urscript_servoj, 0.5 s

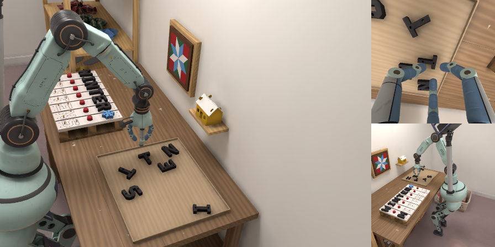R joints 3 16 116 3 38 -78, 408 -16 115, 1 2 -100, 28 96 2, 34, tips 0 -25 147, 22 12 147, -22 13 146. Torso joints 246. Base. Camera -57 -1130 1077, 42 70 -58, 89 -45 9
servoj([0.0497, 0.2771, 2.0309, 0.0471, 0.6648, -1.3697])
rq_move(194)
set_thumb([0.000, -0.025, 0.147])
set_index([0.022, 0.012, 0.147])
set_middle([-0.022, 0.013, 0.146])
set_torso([0.246])
set_base([0.000, 0.000, 0.0000])

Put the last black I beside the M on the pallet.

servoj([0.3179, 0.4652, 1.7660, 0.0876, 0.7565, -1.3643])
set_middle([-0.022, 0.013, 0.147])
set_base([0.000, 0.000, -0.0001])
